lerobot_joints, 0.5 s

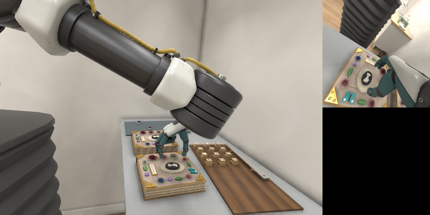R joints -1 63 93 99 -95 -96, 309 -444 96, 0 0 -100, -18 98 -1, 70, tips 15 5 124, 24 89 125, 7 89 125, -10 40 66, -22 39 60. Torso joints 462. Base. Camera -260 -420 398, 97 5 -23, 6 -100 5
{"j1.pos": -1.2, "j2.pos": 63.0, "j3.pos": 93.0, "j4.pos": 99.2, "j5.pos": -94.8, "j6.pos": -96.3, "grip.pos": 72, "thumb_x.pos": 14.9, "thumb_y.pos": 4.8, "thumb_z.pos": 124.2, "index_x.pos": 24.1, "index_y.pos": 89.5, "index_z.pos": 124.9, "middle_x.pos": 6.6, "middle_y.pos": 89.2, "middle_z.pos": 125.4, "ring_x.pos": -9.9, "ring_y.pos": 40.0, "ring_z.pos": 65.8, "little_x.pos": -21.5, "little_y.pos": 39.4, "little_z.pos": 59.6, "t1.pos": 462.3, "forward.pos": 0.0, "left.pos": 0.0, "turn_left.pos": 0.0}

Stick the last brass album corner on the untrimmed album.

{"j1.pos": 26.6, "j2.pos": 53.6, "j3.pos": 68.1, "j4.pos": 85.4, "j5.pos": -105.3, "j6.pos": -89.5, "grip.pos": 73, "thumb_x.pos": 14.9, "thumb_y.pos": 3.8, "thumb_z.pos": 124.2, "index_x.pos": 24.1, "index_y.pos": 89.2, "index_z.pos": 124.9, "middle_x.pos": 6.5, "middle_y.pos": 89.5, "middle_z.pos": 124.8, "ring_x.pos": -10.0, "ring_y.pos": 40.0, "ring_z.pos": 65.6, "little_x.pos": -21.3, "little_y.pos": 39.5, "little_z.pos": 59.7, "t1.pos": 462.3, "forward.pos": -0.1, "left.pos": 0.0, "turn_left.pos": 0.0}
